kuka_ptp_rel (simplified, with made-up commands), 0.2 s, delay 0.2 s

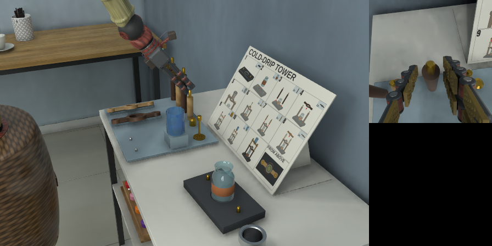R joints -24 23 45 79 -88 24 -59, 722 193 123, 60 -16 -78, -26 -97 0, 41. Torso joints 247. Base. Camera 83 -908 664, 44 76 -48, 86 -51 -2

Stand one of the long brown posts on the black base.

PTP_REL {A1 -0.01, A2 0.22, A3 -0.26, A4 0.01, A5 0.27, A6 0.01, A7 -0.27}
GRIP(29.9)
